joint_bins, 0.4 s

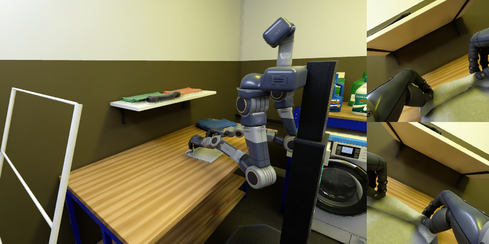R joints 14 -14 -30 105 -21 -19 27, 491 -69 857, 58 23 -78, 81 -4 59, 0, tips 17 34 124, 21 49 125, 7 49 126, -13 47 122, -28 49 109. L joints -30 -12 7 105 -35 -24 51, 492 73 856, 58 -23 -78, -81 -5 -59, 0, tips 14 -41 125, 21 -48 125, 4 -54 127, -13 -47 121, -27 -48 109. Torso joints 580. Base. Camera -224 986 1354, 64 -72 -28, -75 -66 -3

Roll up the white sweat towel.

128 126 128 129 127 129 128 0 128 128 128 128 128 128 128 128 128 128 128 128 128 128 128 129 126 126 129 125 128 131 0 128 128 128 128 128 128 128 128 128 128 128 128 128 128 128 128 128 128 128
